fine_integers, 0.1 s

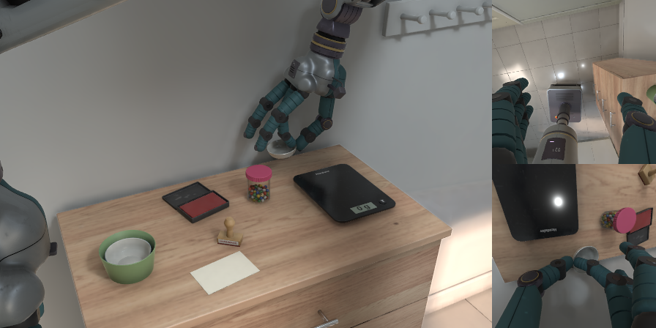R 154 -892 91, 29 3 -96, 95 11 29, 0, tips 0 -16 233, 37 116 235, 0 11 231, -37 116 235. L 717 -142 272, 0 0 -100, 0 -100 0, 202, tips 0 120 232, 37 -117 234, 0 -117 234, -37 -117 234. Camera 581 229 713, -22 -84 -50, -97 26 -1
15429,-89161,9064,19483,21768,3221,0,0,-1584,23276,3685,11643,23469,0,1068,23105,-3685,11644,23469,71654,-14212,27171,-31393,9,33,20170,0,11957,23179,3685,-11691,23447,0,-11691,23447,-3685,-11691,23447

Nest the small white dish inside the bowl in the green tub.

15475,-89158,9449,19480,21762,3233,0,0,-1188,23123,3685,11633,23474,0,35,22642,-3685,11633,23474,71670,-14202,27164,-31408,-2,15,20170,0,11956,23179,3685,-11691,23447,0,-11691,23447,-3685,-11691,23447
